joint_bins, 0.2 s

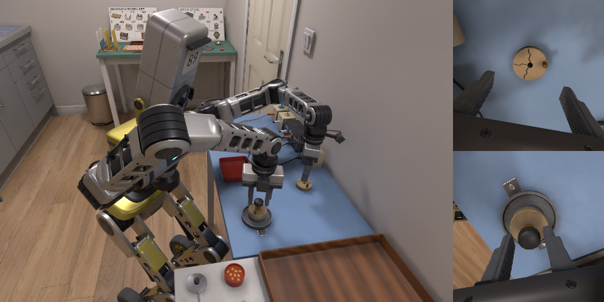R joints 139 -4 -122 94 -36 64 130, 355 59 78, 0 0 -100, 87 49 0, 38. L joints 111 60 -98 105 -77 98 -116, 418 282 77, 0 -1 -100, 33 -94 0, 86. Torso joints 231. Base. Camera 568 -480 663, -43 69 -58, 84 54 3

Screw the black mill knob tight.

114 136 143 128 107 139 58 88 128 128 128 128 128 128 128 199 128 128 128 128
